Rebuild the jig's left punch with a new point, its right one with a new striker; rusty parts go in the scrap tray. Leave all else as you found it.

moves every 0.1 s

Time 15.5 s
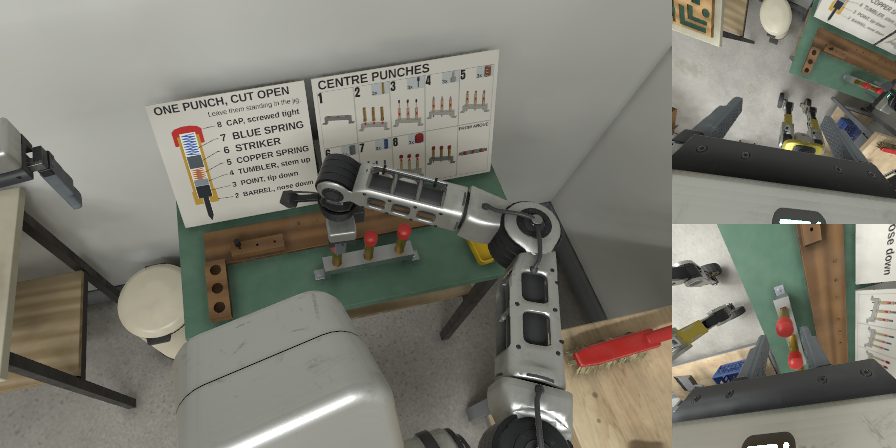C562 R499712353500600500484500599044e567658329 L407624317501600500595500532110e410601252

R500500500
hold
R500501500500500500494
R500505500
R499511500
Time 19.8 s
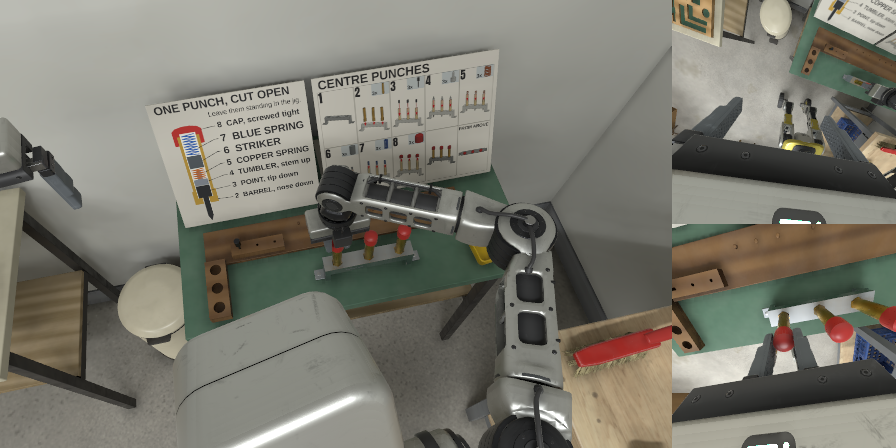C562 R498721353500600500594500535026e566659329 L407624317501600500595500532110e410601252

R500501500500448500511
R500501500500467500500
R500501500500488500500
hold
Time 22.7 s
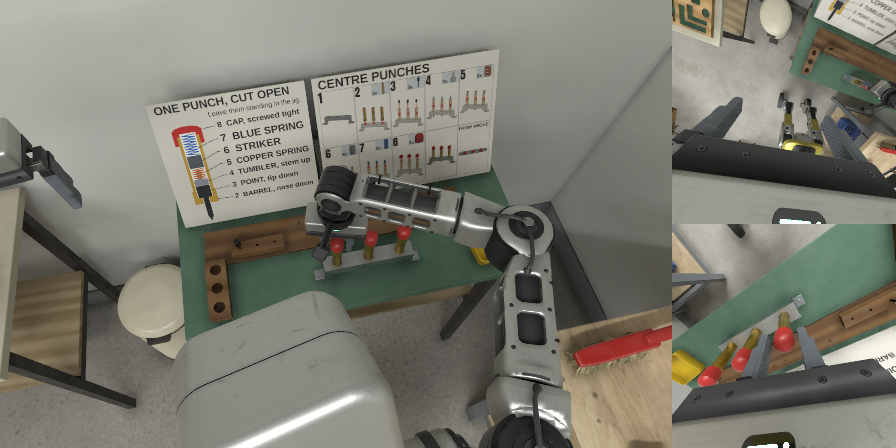C562 R498720353500600500402500519037e566661329 L407624317501600500595500532110e410601252

R500500500500556501500e501499500
R500500500500556500500
R500500500500556500500
R500500500500556500500
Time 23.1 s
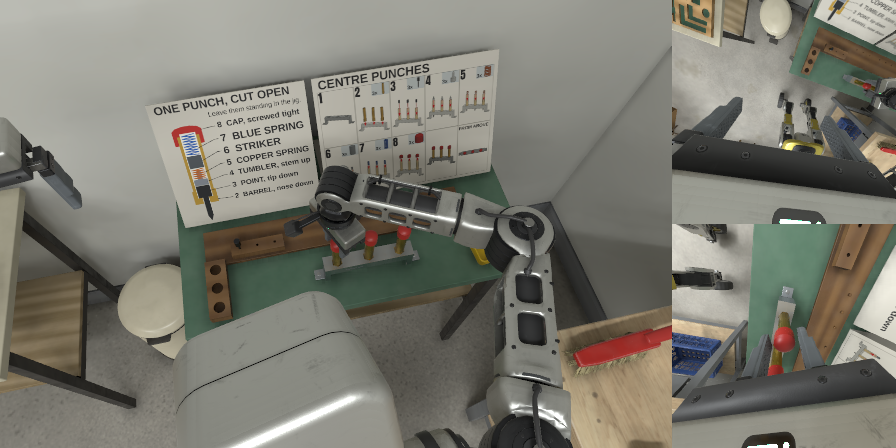C562 R498721353500600500448500585037e566662329 L407624317501600500595500532110e410601252

R500500500500552500500e500499500
R500500500500533500500
R500500500500512500500
R500500500500502500500
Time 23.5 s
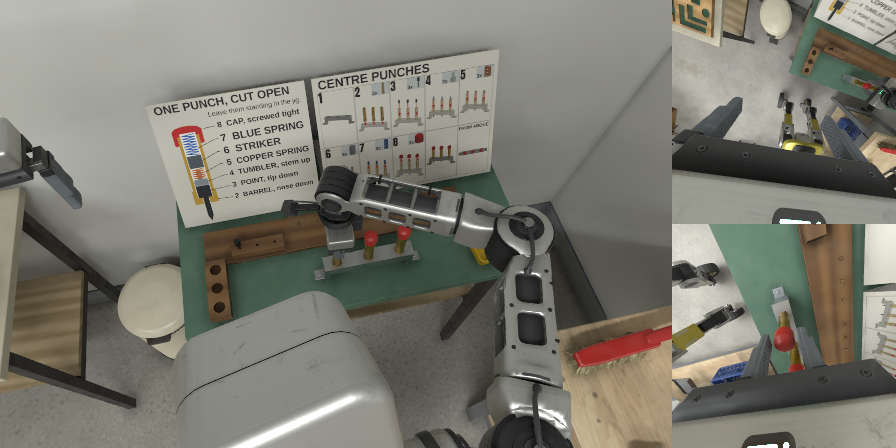C562 R498721353500600500485500599037e566661329 L407624317501600500595500532110e410601252

R500500500500500500463
hold
hold
hold
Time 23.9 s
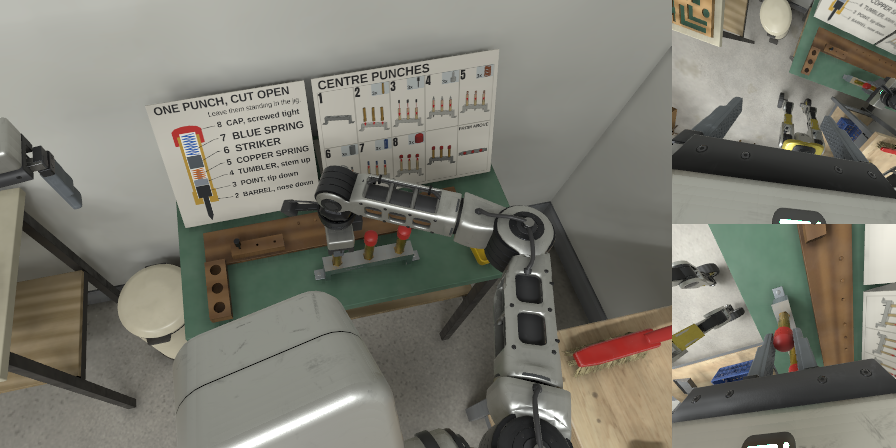C562 R498721353500600500485500599026e566661329 L407624317501600500595500532110e410601252

R500500500500496500500
R500500500500477500500
R500500500500456500500
R500500500500446500500
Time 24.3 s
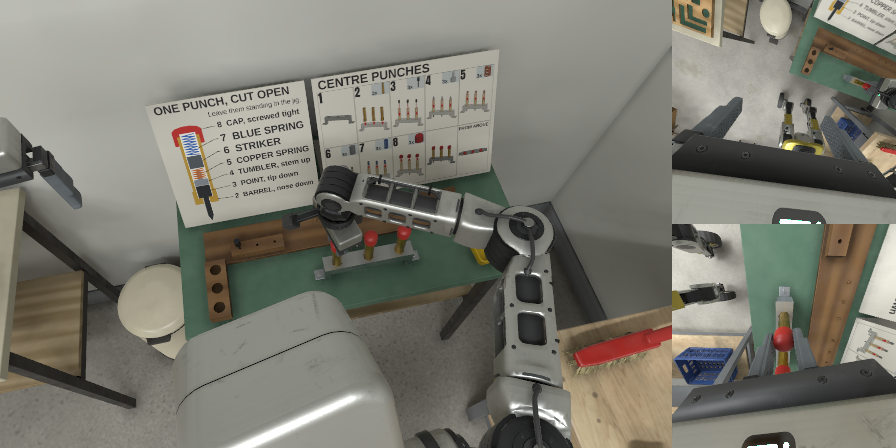C562 R498721353500600500445500583026e566662329 L407624317501600500595500532110e410601252

R500500500500444500500e500499500
R500500500500444500500
R500500500500444500500
R500500500500444500500e501498500
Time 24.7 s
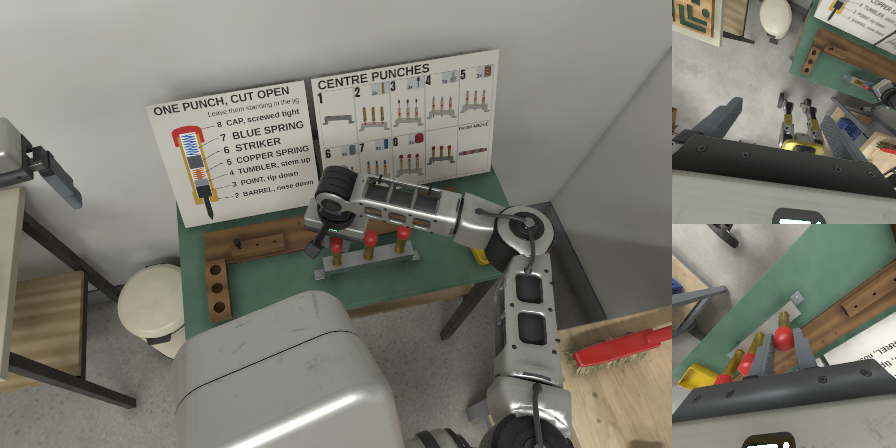C562 R498720353500600500401500515026e566662329 L407624317501600500595500532110e410600252

R500500500500444500500
R500501500500443500500e501496500
R500501500500443500500
R500501500500444500500
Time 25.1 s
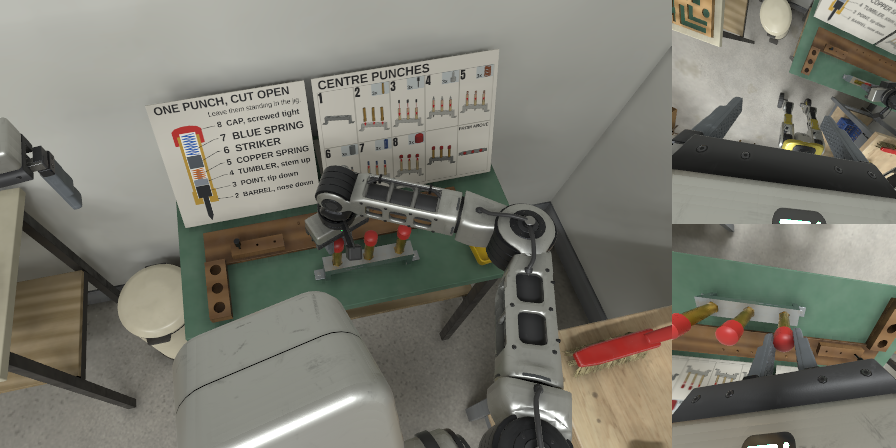C562 R498720353500600500423500437026e566660329 L407624317501600500595500532110e410601252

R500501500500444500500
R500501500500444500500e501497500
R500501500500444500500
R500501500500444500500
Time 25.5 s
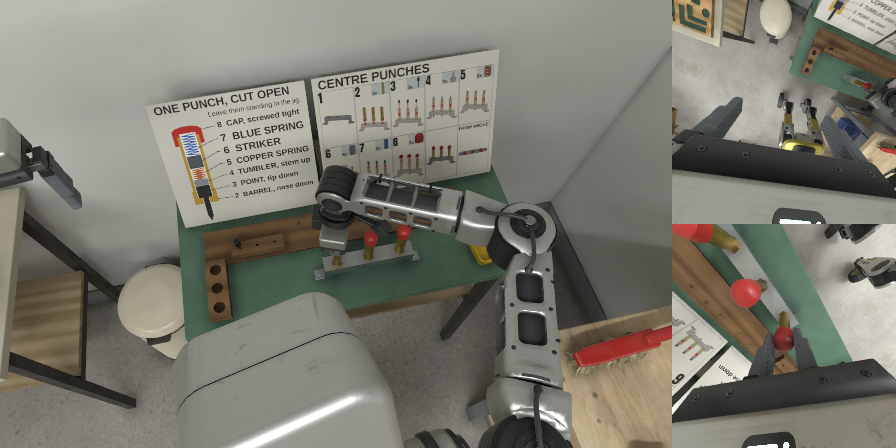C562 R498720353500600500495500400026e566659329 L407624317501600500595499532110e410601252

R500501500500444500500
R500501500500444500500
R500501500500444500500e500498500
R500501500500443500500
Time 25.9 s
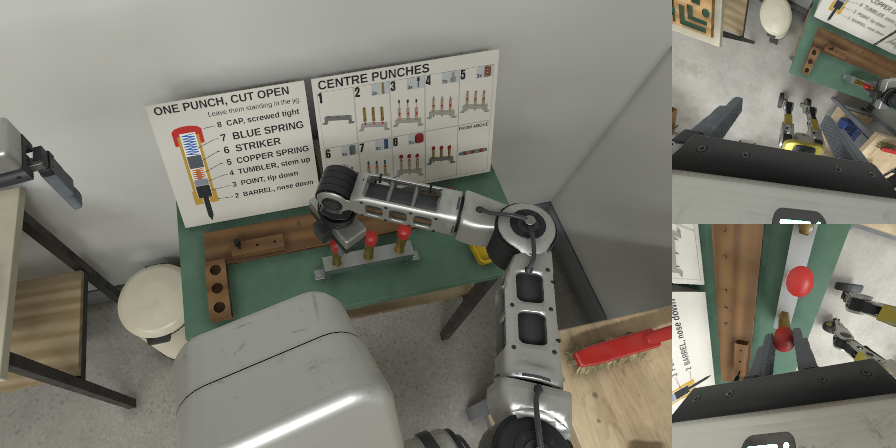C562 R498720353500600500570500429026e566660329 L407624317501600500595500532110e410601252

R500501500501443500500
R500501500501444500500e501497500
R500501500500444500500
R500501500500444499500
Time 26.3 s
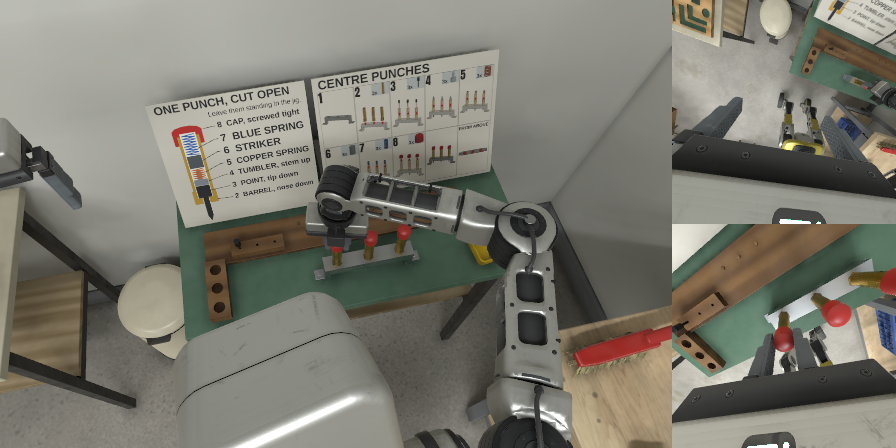C562 R498720353500600500600500505026e566659329 L407624317501600500595499532110e410601252

R500501500501444500500
R500501500500444500500
R500501500500447500511e500498500
R500501500500467500500
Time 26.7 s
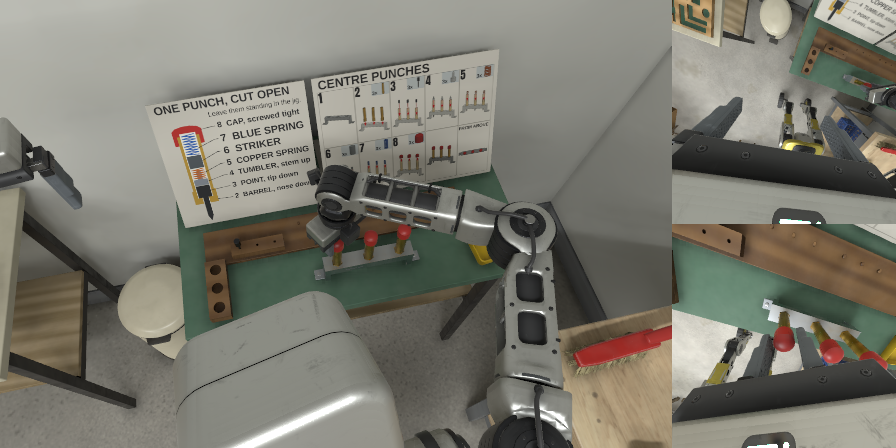C562 R498721353500600500568500573037e566659329 L407624317501600500595500532110e410601252

R500501500500488500500
hold
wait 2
R500499500
R500499500501504500500
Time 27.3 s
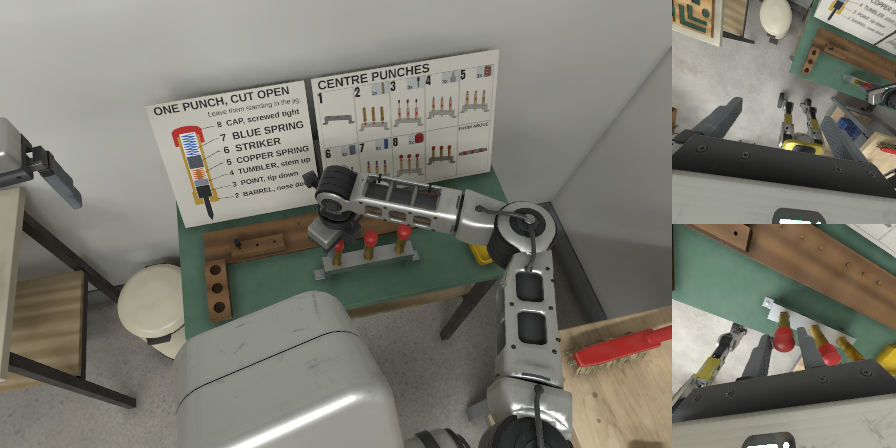C562 R498721353500600500565500576037e566659329 L407624317501600500595500532110e410601252

R500499500500523500500
R500499500500544500500
R500500500500554500500e500499500
R500500500500556500500
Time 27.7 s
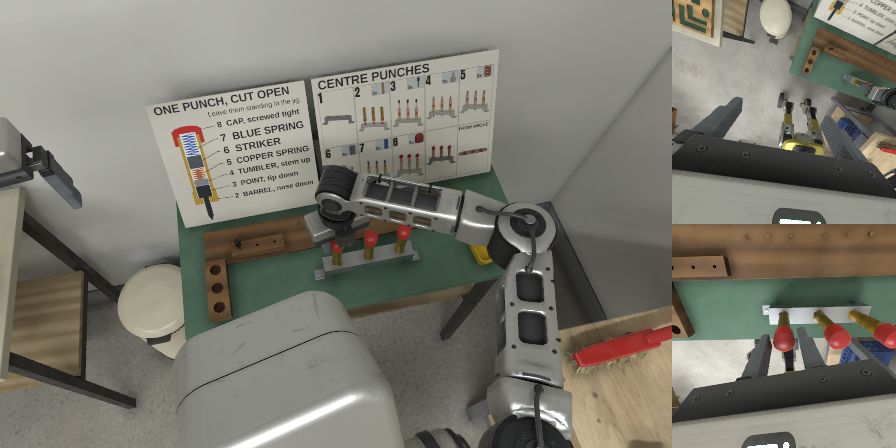C562 R498720353500600500595500532037e566659329 L407624317501600500595500532110e410601252

R500500501500556500500
R500500500500556500500
R500500500500556500500e500499500
R500500500500556500500
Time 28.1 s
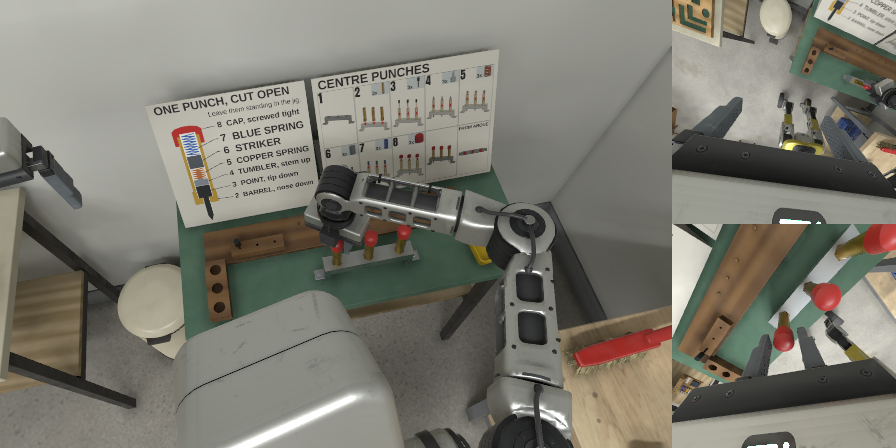C562 R498720353500600500592500461037e566659329 L407624317501600500595500532110e410600252

R500500500500556500500
R500501500500556501500e501499500
R500501500500556501500
R500499500500557500500
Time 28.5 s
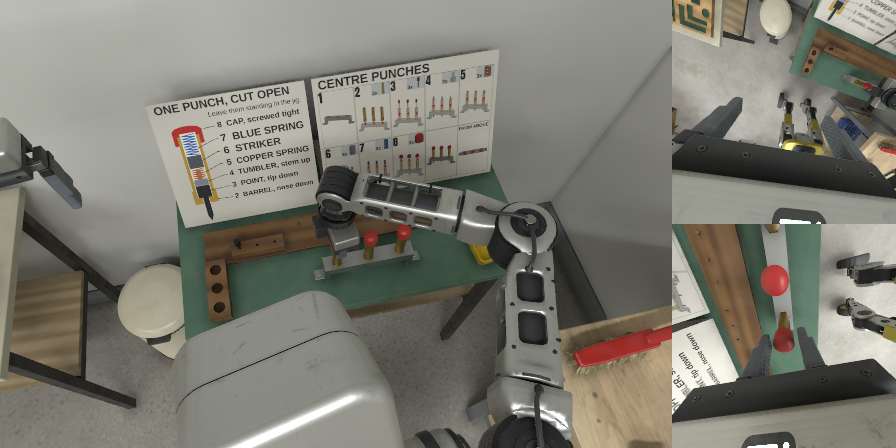C562 R498720353499600501522501403037e566659329 L407624317501600500595499532110e410601252

R500499500500557500500
R500500500500556500500
R500501500499556500500e500499500
R500500500499556501500
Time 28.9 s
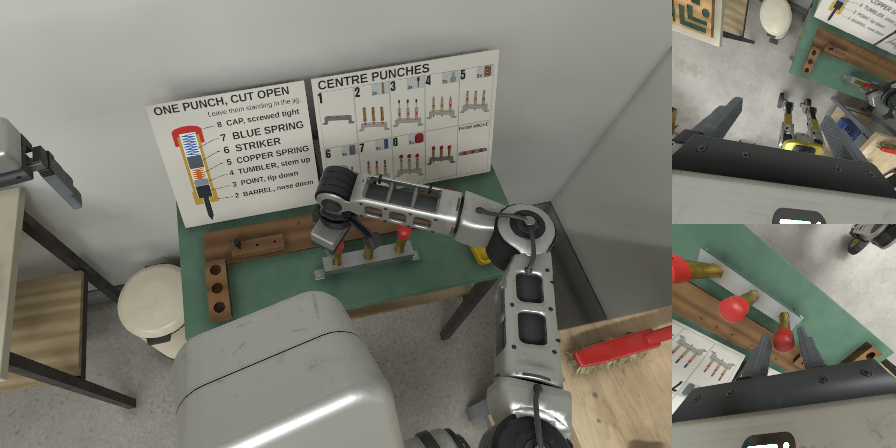C562 R498720353500600500442500418037e566660329 L407624317501600500595500532110e410601252

R500499500500556500500
R500500500500556500500
R500501500500556500500
R500500500500556500500e500498500
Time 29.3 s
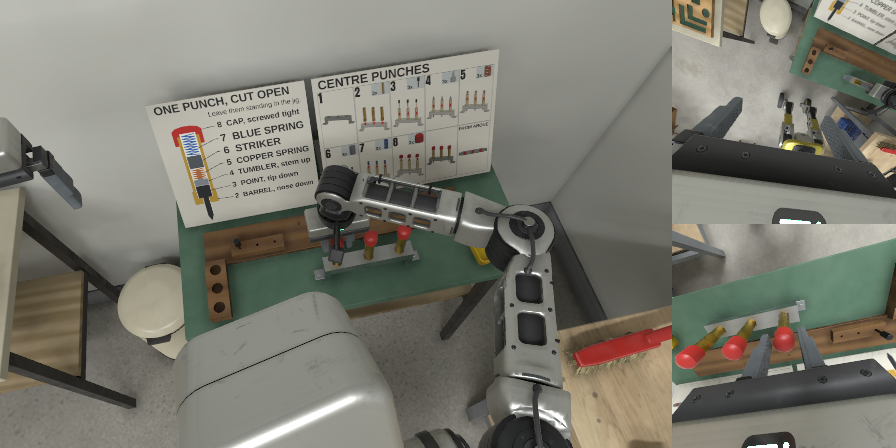C562 R498720353500600500401500488037e566661329 L407624317501600500595500532110e410601252

R500500500500556500500
R499500500500556501500
R500500500500556501500
R500500500500556500500e500499500
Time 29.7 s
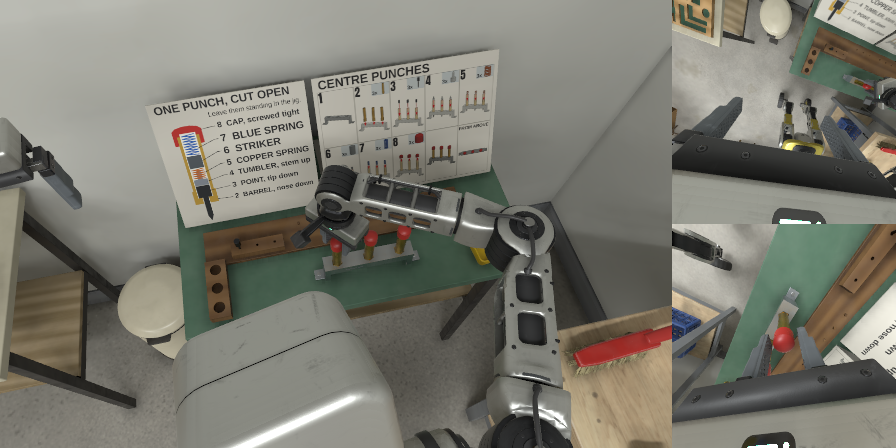C562 R498720353500600500424500565037e566661329 L407624317501600500595500532110e410601252

R500500500500556500500
R500500500500552500500
R500500500500533500500
R500500500500513500500
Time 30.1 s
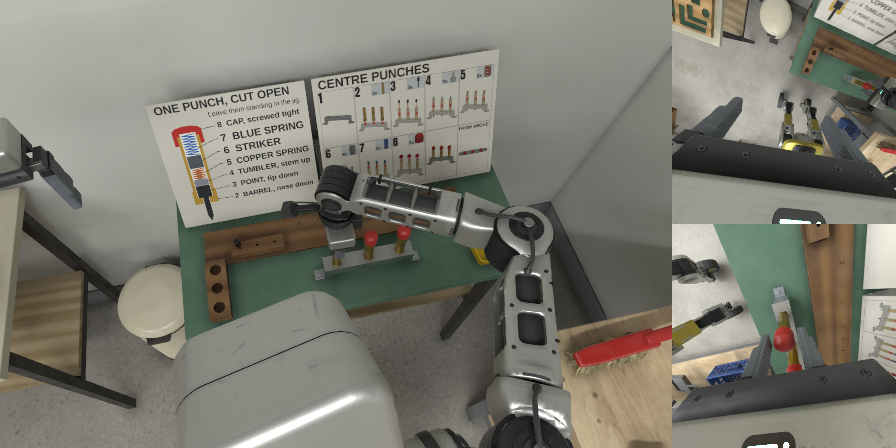C562 R498720353500600500481500598037e566662329 L407624317501600500595500532110e410601252

hold
R500500500500500500463
hold
hold
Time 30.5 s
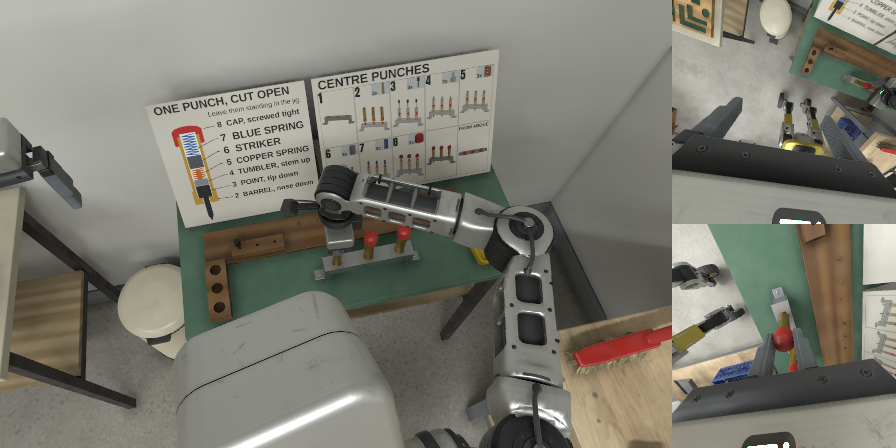C562 R498720353500600500486500599026e566662329 L407624317501600500595500532110e410601252

hold
R500500500500496500500
R500500500500476500500
R500500500500455500500
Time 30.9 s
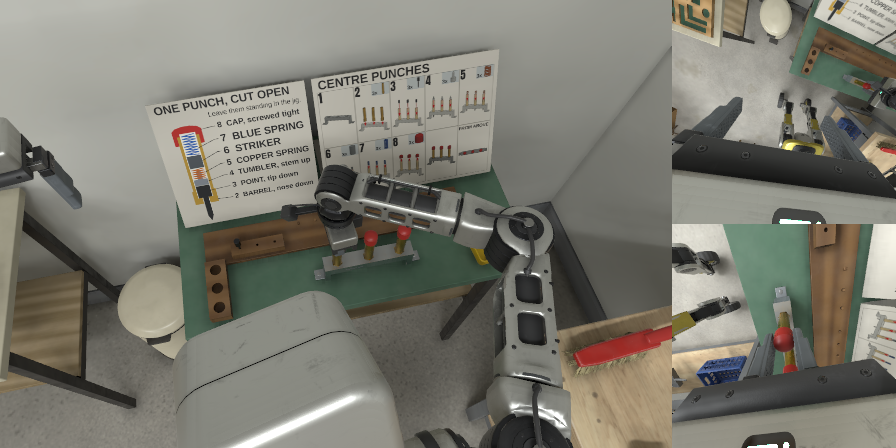C562 R498720353500600500472500596026e566662329 L407624317501600500595500532110e410601252

R500500500500446500500e501496500
R500500500500444500500
R500500500500444500500
R500500500500444500500
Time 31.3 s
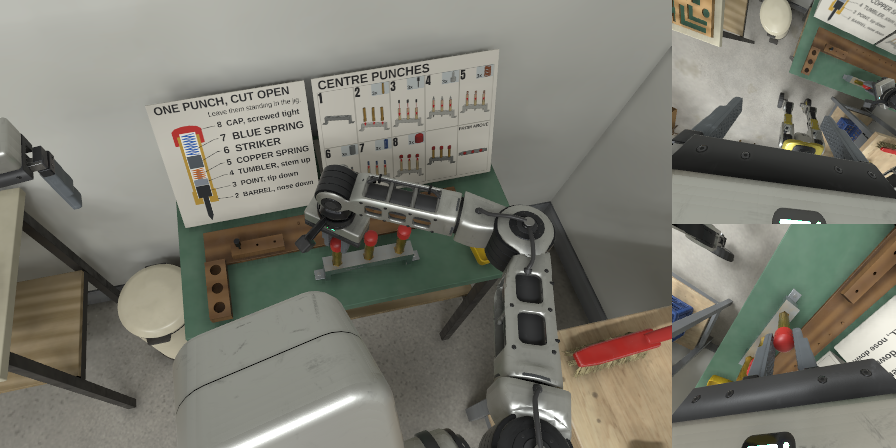C562 R498720353500600500407500536026e566661329 L407624317501600500595500532110e410601252

R500501500500444500500e500498500
R500501500501444500500
R500501500501444500500
R500501500500444500500e501497500
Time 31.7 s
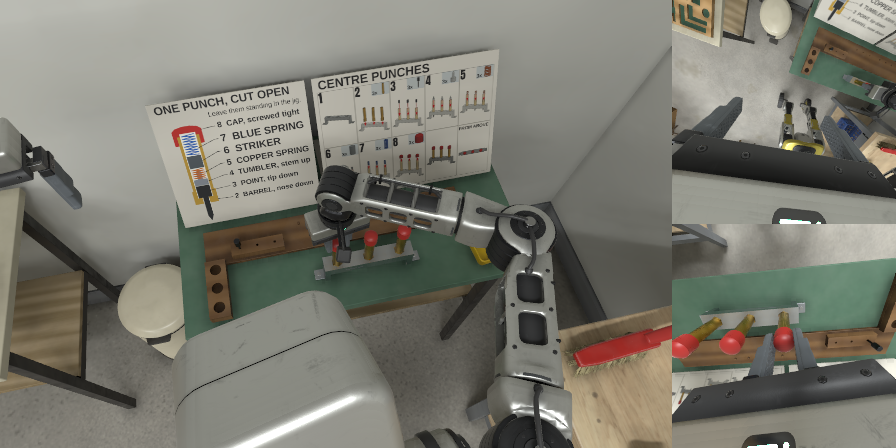C562 R498720353500600500411500455026e566661329 L407624317501600500595500532110e410600252

R500501500500444500500
R500501500500444499500
R500501500500443499500
R500501500500443500500
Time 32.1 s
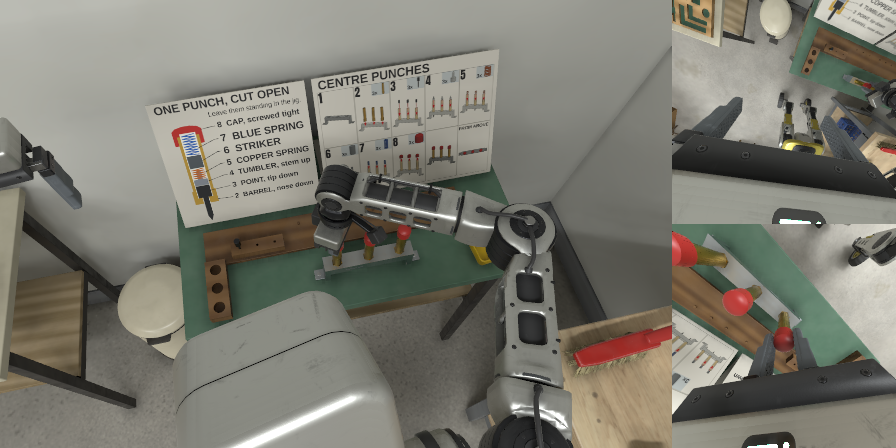C562 R498720353500600500474500403026e566660329 L407624317501600500595500532110e410601252

R500501500500444500500e501496500
R500501500500444500500
R500501500501444500500
R500501500501444500500
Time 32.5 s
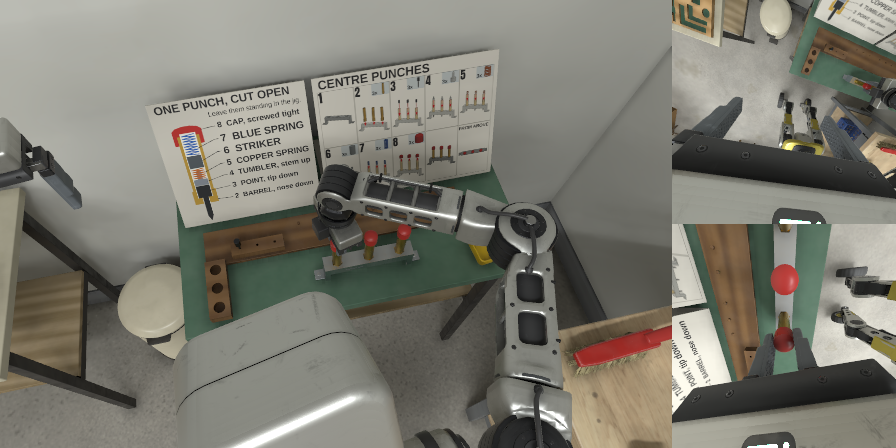C562 R498720353500600500545500411026e566659329 L407624317501600500595500532110e410601252

R500501500500444500500
R500501500500444500500e500498500
R500501500501443500500
R500501500501443500500
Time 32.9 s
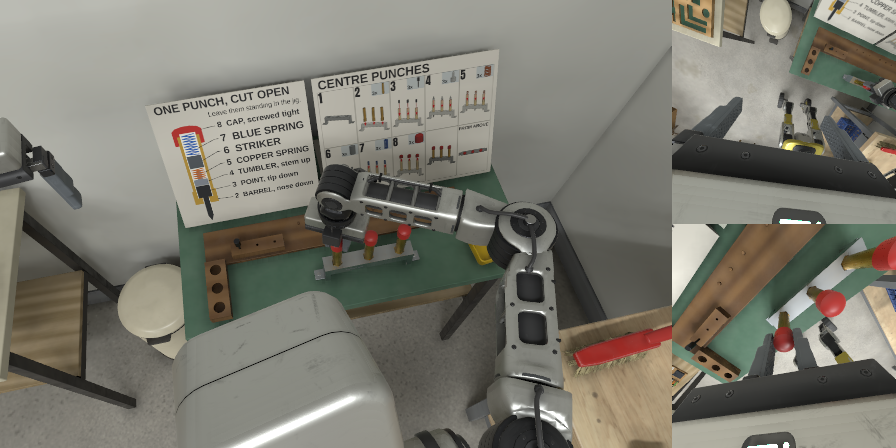C562 R498720353500600500599500484026e566659329 L407624317501600500595500532110e410601252

R500501500500444500500e500500500
R500501500500444500500
R500501500500444500500
R500501500500448500511e500499500
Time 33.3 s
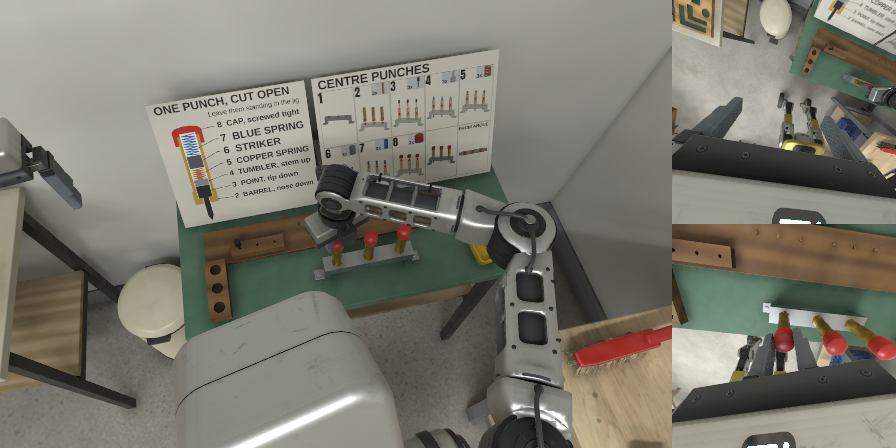C562 R498720353500600500584500554026e566659329 L407624317501600500595500532110e410601252

R500502500500467500500
R500501500500488500500
hold
hold
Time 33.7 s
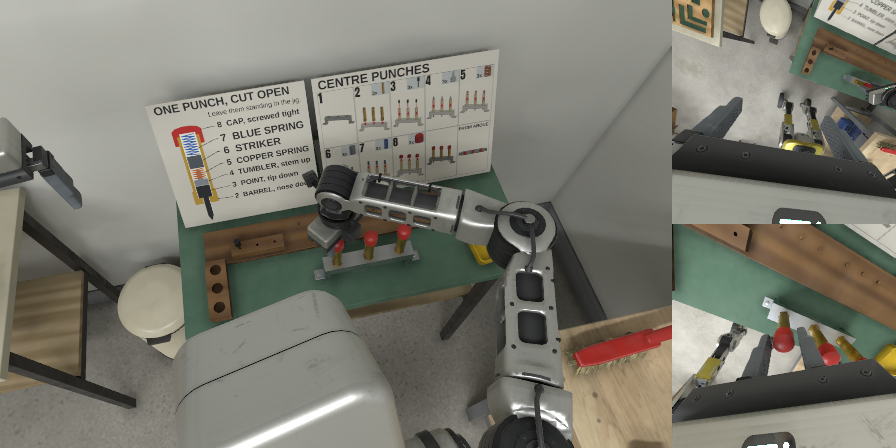C562 R498720353500600500565500576037e566659329 L407624317501600500595500532110e410600252

hold
hold
R500499500500503500500
R500499500500523500500
R500499500500544500500e500500500
